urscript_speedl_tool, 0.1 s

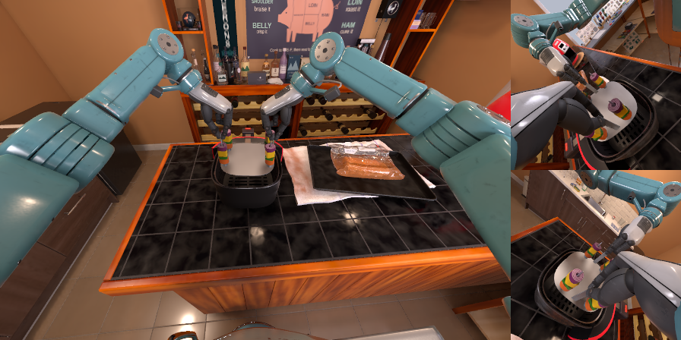R 52 264 427, -1 100 -1, -100 -1 5, 0, tips 16 40 123, 17 51 125, 6 45 63. L -100 263 433, 0 100 0, -100 0 4, 0, tips 16 -41 123, 17 -52 125, 6 -45 63. Base. Head -6 43. Camera 629, 0 68 73, 100 0 0

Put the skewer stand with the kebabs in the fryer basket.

speedl(in_tool([-0.003, 0.007, 0.012, -0.01, 0.00, -0.08]), a=5) # right
rq_move(255) # right
set_thumb([0.000, 0.000, 0.000]) # right
set_index([0.000, 0.000, 0.000]) # right
set_middle([0.000, 0.000, 0.000]) # right
speedl(in_tool([0.012, 0.008, 0.011, 0.01, 0.00, -0.09]), a=5) # left
rq_move(255) # left
set_thumb([0.000, 0.000, 0.000]) # left
set_index([0.000, 0.000, 0.000]) # left
set_middle([0.000, 0.000, 0.000]) # left
set_base([0.000, 0.000, 0.00])
set_head([0.00, 0.00])
